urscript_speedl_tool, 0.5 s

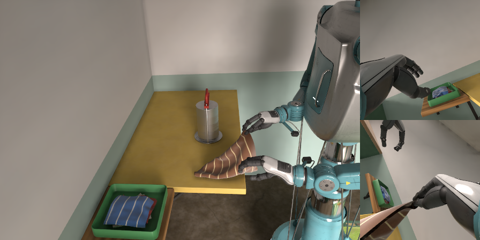R 215 633 1013, -83 56 0, -48 -72 -49, 0, tips 14 41 125, 23 48 125, 4 48 126. L 169 627 753, -73 58 38, 64 77 6, 43, tips 15 -18 124, 21 -76 125, 4 -76 125. Base. Camera 865, -4 48 87, 100 8 0

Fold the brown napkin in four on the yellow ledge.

speedl(in_tool([0.034, 0.031, 0.006, -0.13, 0.13, -0.21]), a=5) # right
rq_move(255) # right
set_thumb([0.000, 0.000, 0.000]) # right
set_index([0.000, 0.000, 0.000]) # right
set_middle([0.000, 0.000, 0.000]) # right
speedl(in_tool([0.011, 0.135, 0.027, 0.09, 0.06, -0.60]), a=5) # left
rq_move(140) # left
set_thumb([0.000, 0.000, 0.000]) # left
set_index([0.000, 0.000, 0.000]) # left
set_middle([0.000, 0.000, 0.000]) # left
set_base([0.000, 0.000, 0.000])
